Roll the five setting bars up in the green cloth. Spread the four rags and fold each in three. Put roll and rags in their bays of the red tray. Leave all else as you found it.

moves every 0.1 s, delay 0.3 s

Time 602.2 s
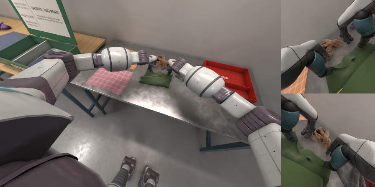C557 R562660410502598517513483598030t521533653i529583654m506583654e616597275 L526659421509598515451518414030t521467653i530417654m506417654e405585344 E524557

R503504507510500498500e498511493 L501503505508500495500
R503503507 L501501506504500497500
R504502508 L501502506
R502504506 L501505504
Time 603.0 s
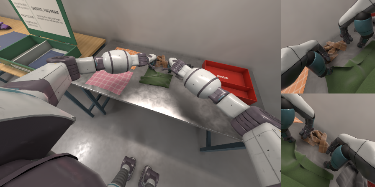C557 R565661418504596529513471595030t521533653i529583654m506583654e613600276 L527661428515596525453529417030t521467653i530417654m506417654e406590342 E524557

hold
R500499500 L501499500
R500495500498500501500 L500494499499500501500
R500489499496500501500 L499489498497500502500e500486507
R499484498494500501500 L499487497495500503500
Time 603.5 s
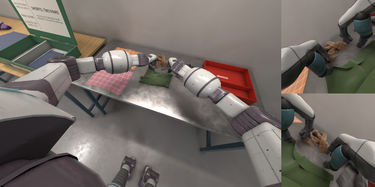C557 R565661419504596529513471595030t522533653i529583654m506583654e613600276 L527661428515596525453529417030t521467653i530417654m506417654e406590342 E524557

R498485497493500501500t500498500i500502500m500502500 L499490496493500504500t500502500i500498500m500498500
R498487496494500501500t500495500i500505500m500505500 L497495494492500505500t500505500i500495500m500494500
R498490494494499501500 L497499494491500505500t500506500i500494500m500493500
R498492490494499501500 L497502493490500505500t500505500m500495500
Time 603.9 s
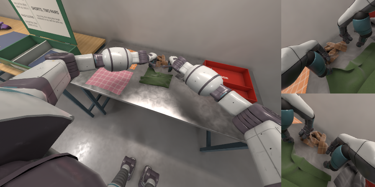C557 R565658418503597524513475596030t522533653i529583654m506583654e614597278 L527657427512597522452525416030t521467653i530417654m506417654e406586344 E524557

R497491487495499500500 L497503493490500506500
R496492485495499500500e509491499 L497504493492501505500
R497493484494499501500e509490498 L498506494494501503500
R498493484494499501500e509492497 L498508498497500502500
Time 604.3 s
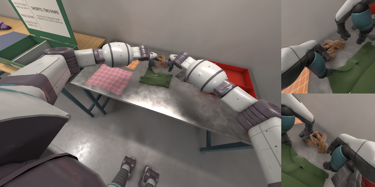C557 R564653415502599516513484598039t521528653i529588654m506588654e616593279 L526657424506599510451511413042t521473653i530411654m506411654e408581346 E524557

R497493484495499501500e508494496 L500508500
R497496485496499500500 L500511500
R498496487497499500500 L500510500
R498497491497499501500 L500509500
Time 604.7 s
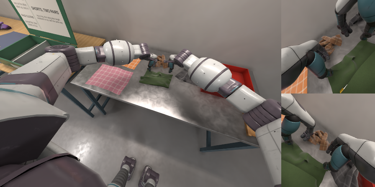C557 R562650408501600509512491599040t521528653i529588654m506588654e619589278 L524659422501600501450501413043t521474653i530411654m506410654e410580348 E524557

R499499494 L500508500t500498500i500501500m500501500
R499499497 L499504500t500495500
L498505498t501491499i500504500m500502500
R500501501 Lt501483497i500508499m500504499
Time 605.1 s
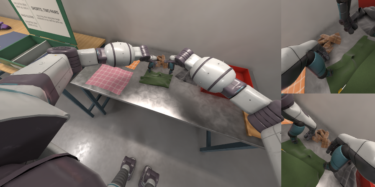C557 R561648402500600505510495599040t521528653i529588654m506588654e622588276 L525663422501600501450501413043t521474653i530411654m506410654e411582347 E524557

L498505499t502480495i500511497m500506498
L499504499t503473493i500515496m500509498
L498503498t502479493i499513496m500508498
Lt501484495i499510498m500507499
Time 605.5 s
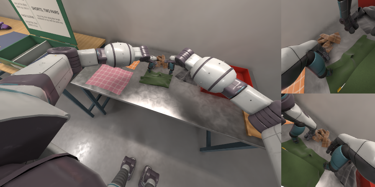C557 R561648402500600504510496599040t521528653i529588654m506588654e622588276 L524663421500600500450501413038t521471653i530413654m506411654e411582348 E524557

L498501498t500495499i500504500m500504500
L498501498
L498501498i500506499m500503500
L499502498t500496499m500503500e498497500
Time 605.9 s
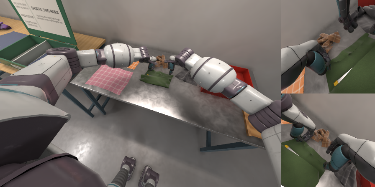C557 R561648402500600504510496599040t521528653i529588654m506588654e622588276 L524664420500600501450501413002t523447647i529427651m506422652e410582347 E524557

L499502497t500495499i500507499m500503500
L498502497t500494499m500503500
L498502497500500500500t501490497i500509497m500504499
Lt501487495i499512496m500506498
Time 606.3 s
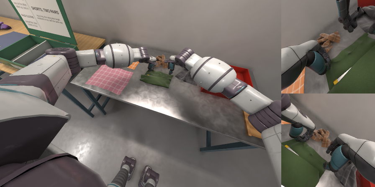C557 R561648402500600504510496599040t521528653i529588654m506588654e622588276 L523664420501600501450501413001t523447648i530427652m506424652e409582346 E524557

L499503498t501484494i499514495m501507498
L498502497t502482492i499516494
L498503497t502481492i500517494m501506498
L498503497t502481491i500518493m500507497
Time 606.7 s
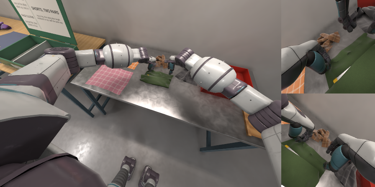C557 R561648402500600504510496599040t521528653i529588654m506588654e622588276 L523664419501600501450502413000t523446649i530427653m506426653e408582346 E524557

Lt502480491
L499503498i499519493
hold
hold
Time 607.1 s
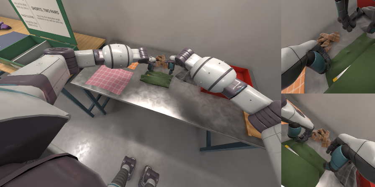C557 R561648402500600504510496599040t521528653i529588654m506588654e622588276 L522663418501600502450502413000t523446649i530426653m506428653e407582346 E524557

hold
Lt502479491i499520493m501507498
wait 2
Lt502478490i499521492m500507497
Lt502477490
Lm500507497
hold
L499502498m501508496
L498499496i499522491
L497494495t502477489
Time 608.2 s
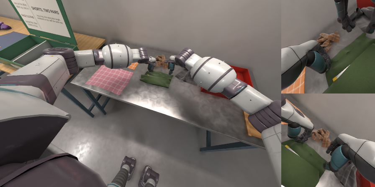C557 R561648402500600504510496599040t521528653i529588654m506588654e622588276 L522663418501600502450502413000t523446650i530427654m506430653e407582346 E524557

L497488494
L498484492
L497484490
L497485491
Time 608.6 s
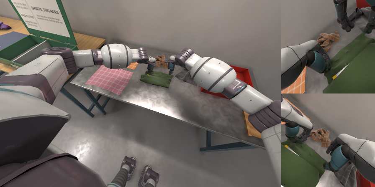C557 R561648402500600504510496599040t521528653i529588654m506588654e622588276 L521662416501600501450502413000t523446650i528426655m506430653e405581345 E524557

L497486493500500500500
L498488493e494492501
L498491494
L499495497
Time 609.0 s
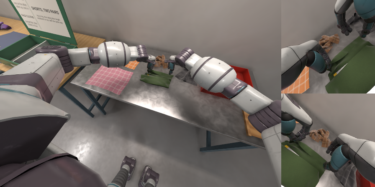C557 R561648402500600504510496599040t521528653i529588654m506588654e622588276 L520656413501600502450502413000t522446650i528426655m506431653e402579345 E524557

L499497499
hold
hold
hold
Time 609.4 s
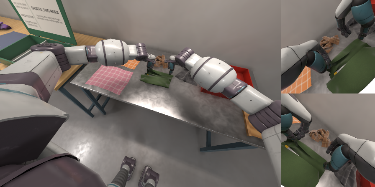C557 R561648402500600504510496599040t521528653i529588654m506588654e622588276 L520651410501600502450502413000t522446650i528426655m506431653e400576345 E524557

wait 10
R498503504498501500500t500502500
R496507508497501500500t500503500i500497500m500497500 L500499499
R493510512496501500500t500506499i500498500m500499500 L500497499
R494513514495502500500t500501500i501500500 L499496500
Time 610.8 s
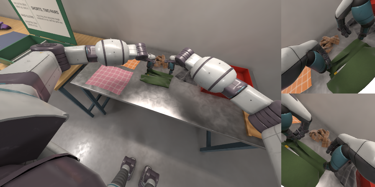C557 R561648402500600504510496599040t521528653i529588654m506588654e622588276 L519651410501600501450502413000t522446650i528426655m506431653e400576345 E524557

R494513512495502501500t500501500i501500500m500499500 L500496500
R496513509497502500500t500506499i500495499m500497499 L499496499
R498513504499501500500t500499500i500499500m500499500 L500496499
R499514501t500502500i500499500m500499500e496503501 L500496499
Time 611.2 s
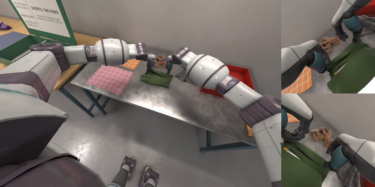C557 R559652406500600497512503599035t522532653i530587654m506587654e616588281 L519650410501600502450502413000t523446650i528426655m506431653e399576345 E524557

R500515499t500496501 L500497499
R500514499
R500513499
R500510499t500501500m500499500
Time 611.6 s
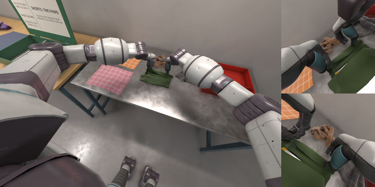C557 R558658408499600495513505599031t521533653i530585654m506585654e612590284 L519649410501600502450502413000t523446650i528426655m506431653e399575345 E524557

R500504499t500503499m500500501
R500501498501500500500t500508499i500497500m500498500
R500500498t500503500i500498500m500498500
R499500498501500500500t500502501i500497501m500495500
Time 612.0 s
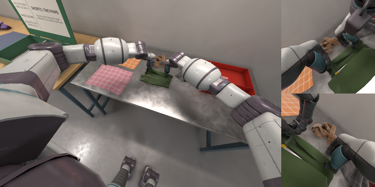C557 R558663407499600495514505599033t522532653i530585654m506585654e611592283 L519648410501600501450502413000t523446650i528426655m506431653e399575345 E524557

R499500498t500500501i500497501m500495500
R500500498501500500500t500503500i500496500m500495500
R500500498t500503499m500499499
R499500498501500500500t501511497i499493498m500497499
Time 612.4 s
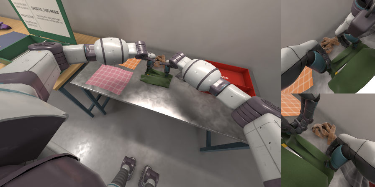C557 R557663407499600496514504599026t522536653i530582655m506581655e612592283 L519648410501600501450502413000t523446650i528426655m506431653e399575345 E524557

R499500498t502519494i499488496m500494498
R500500498501500499500t499500501i500498501m500497501
R500500498t499496502i500500501m500497501
R499500498501500500500t498493503i501502502m500498501
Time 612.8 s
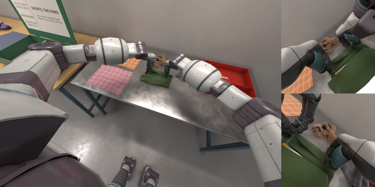C557 R557663406499600498514502599014t522543652i530576654m506578654e612593282 L519648410501600501450502413000t523446650i528426655m506431653e399575345 E524557

R500499498t500500501i500496500m500496500
R500499498501500500500t501506498i500495499m500498499
Rt502519493i499487495m500494497
R500500499501500500500t503530488i499481492m500490496
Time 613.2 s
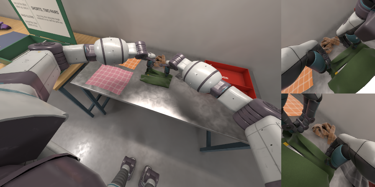C557 R557663405500600499514501599010t521543653i530574654m506574654e613593281 L519648410501600501450502413000t523446650i528426655m506431653e399575345 E524557

Rt503526489m500491496
hold
Ri500482492
Rt503525489m501496498
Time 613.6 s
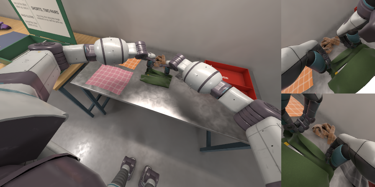C557 R557662405500600500514500599000t522550651i529569653m506567652e614594280 L519648410501600501450502413000t523446650i528426655m506431653e399575345 E524557

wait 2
Ri501481492
R500498499 L500500499
R499495497 L500500498
R498490494t503525489 L499499497
R497487491 L499499496
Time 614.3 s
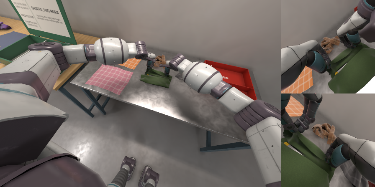C557 R557662405500600500514500599000t522551651i530569653m506565651e614594280 L519648410501600501450502413000t523446650i528426655m506431653e399575345 E524557

R496485490m500495498e508493497 L498500496
R496485490 L498501496
R497486492 L498500497
R498490493t503525489i498481492 L499500497
